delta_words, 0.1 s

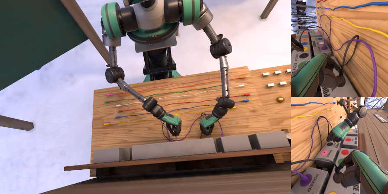R 9 858 109, 8 64 -76, 100 -3 8, 1, tips 15 36 124, 16 59 126, 7 45 63, -10 43 56, -22 42 51. L 199 973 122, 13 69 -72, 99 -16 2, 0, tips 14 -39 124, 15 -62 125, 7 -45 62, -10 -43 56, -22 -42 51. Base. Camera 1021, -17 92 36, 98 18 0

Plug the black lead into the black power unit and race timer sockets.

R right 1 up 1 near 3 tipaway 0 close 1t502512496i502487496m500500500r500500500l500500500 L right 1 up 1 near 3 tipaway 0 open 1t501493498i501507498m500500500r500499499l500500500 B500500500
